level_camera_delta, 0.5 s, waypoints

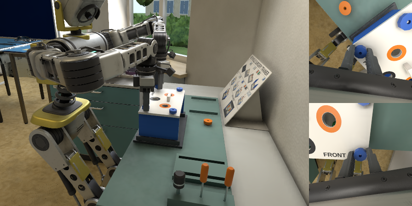R -23 329 761, 0 100 0, 8 0 -100, 27. L 25 331 1001, 0 100 0, 49 0 -87, 25. Base. Camera 496, 1 39 92, 100 -2 0

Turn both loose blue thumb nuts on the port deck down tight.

R500500500500604500489 L500500500500603500491
